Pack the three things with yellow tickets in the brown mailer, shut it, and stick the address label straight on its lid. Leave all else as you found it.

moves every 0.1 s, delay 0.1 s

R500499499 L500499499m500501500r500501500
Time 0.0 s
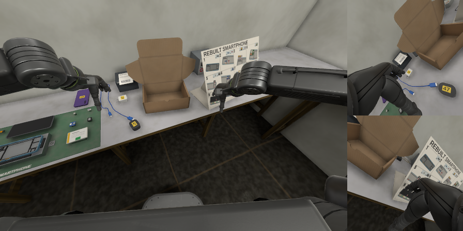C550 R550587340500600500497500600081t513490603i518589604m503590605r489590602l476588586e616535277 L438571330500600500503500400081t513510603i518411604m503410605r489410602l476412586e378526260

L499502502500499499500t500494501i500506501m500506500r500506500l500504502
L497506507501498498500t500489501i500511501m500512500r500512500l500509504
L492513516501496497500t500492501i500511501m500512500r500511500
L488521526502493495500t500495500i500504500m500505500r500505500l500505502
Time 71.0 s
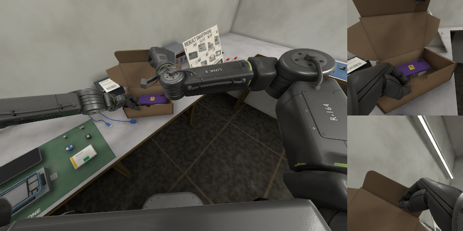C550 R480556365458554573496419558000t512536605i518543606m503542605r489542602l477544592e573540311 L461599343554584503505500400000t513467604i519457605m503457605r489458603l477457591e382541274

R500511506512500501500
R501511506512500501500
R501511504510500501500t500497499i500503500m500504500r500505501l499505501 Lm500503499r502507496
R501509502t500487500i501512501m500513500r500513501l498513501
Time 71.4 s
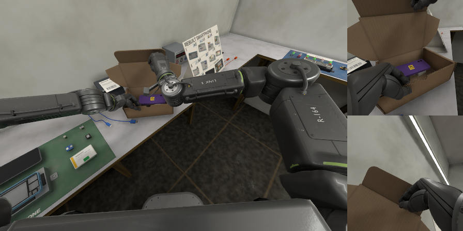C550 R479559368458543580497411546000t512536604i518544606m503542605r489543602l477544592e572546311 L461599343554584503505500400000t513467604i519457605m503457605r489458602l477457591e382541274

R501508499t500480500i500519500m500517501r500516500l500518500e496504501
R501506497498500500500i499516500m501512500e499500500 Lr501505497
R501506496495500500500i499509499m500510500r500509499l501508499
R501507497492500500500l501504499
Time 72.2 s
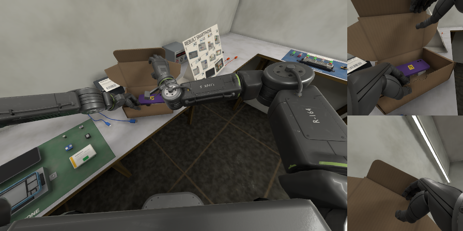C550 R479564367458551575497416554035t512516604i518563605m503563606r489563602l477564591e572545311 L461598343554584503505500400000t513467604i519456605m503457605r491458602l477457591e382541273

R501507500486500499500e499493500
R501507500487500499500e499493500
R501506500490500499500e499495500
R501504499493500499500
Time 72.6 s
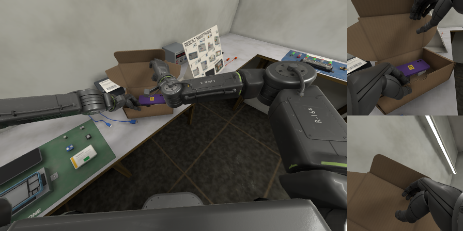C550 R479569367459562567496426567035t512516604i518563605m503563606r489563602l477564591e572545311 L461600343554584503505500400000t513467604i519456605m503457605r491458602l477457591e382542274

R501501499496500500500
R501500499
R501499499499500500500
hold
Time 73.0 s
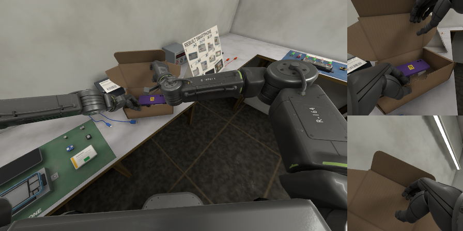C550 R479570367459565563496429570035t512516604i518563605m503563606r489563602l477564591e572544311 L461600343554584503505500400000t513467604i519456605m503457605r491458602l477457591e382542274

R501499499
hold
R501496496t500501500i500499500m500499500r500496500l500496500
R502491490t501507499i500496499m500497499
R503480482499500500500t500502500i500497500m500497500r500499500
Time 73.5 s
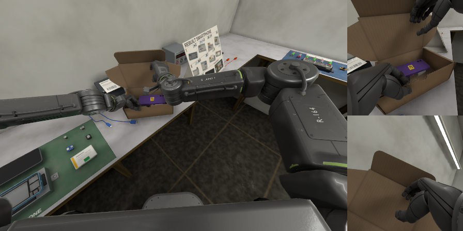C550 R479570367459566563496429571033t512516604i518562605m503562606r489561602l477562591e572544311 L461600343554584503505500400000t513467604i519456605m503457605r491458602l477457591e382542274

R506467474498499500500t500504500i500498500m500498500r500499500e508477494
R507453472495498500500t501511498i499494499m500497499e513466490
R509444478493497499500t500501500i500499500m500499500e514461487
R505443492491497499500t501507498i500495499m500496499e509461487
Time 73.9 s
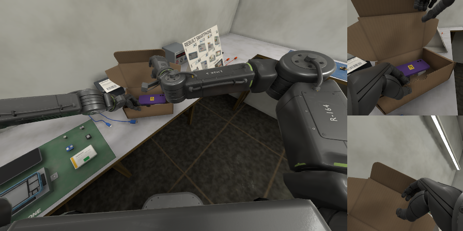C550 R481558359458568561495432573020t513525603i517557605m503559605r489559602l477561591e576533308 L461599343554584503505500400000t513467604i519456605m503457605r491458602l477457591e382541274

R496448509490496498500t499495501i500502500m500500501
R489461521490496499500t500499501i500498500m500497500r500496500l500496500
R486476525493497500500t500501500m501500500
R488492522495498500500t500500501i500500501m500498500r500499500l500498500
